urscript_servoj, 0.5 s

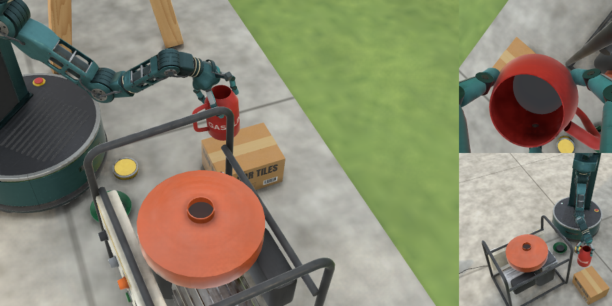R joints -11 45 84 30 -75 138, 690 177 458, 39 12 -91, -51 -79 -33, 102, tips 0 -59 153, 49 28 152, -54 31 152. Torso joints 88. Camera 1221 -1034 1736, -25 61 -76, 92 39 1
servoj([-0.1885, 0.7895, 1.4696, 0.5150, -1.3110, 2.4059])
rq_move(80)
set_thumb([0.000, -0.059, 0.153])
set_index([0.049, 0.028, 0.152])
set_middle([-0.054, 0.031, 0.152])
set_torso([0.088])

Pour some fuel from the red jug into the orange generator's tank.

servoj([-0.2339, 1.0797, 1.2635, 0.4821, -1.3094, 2.4131])
rq_move(105)
set_thumb([0.000, -0.024, 0.146])
set_index([0.003, 0.002, 0.136])
set_middle([-0.006, 0.007, 0.139])
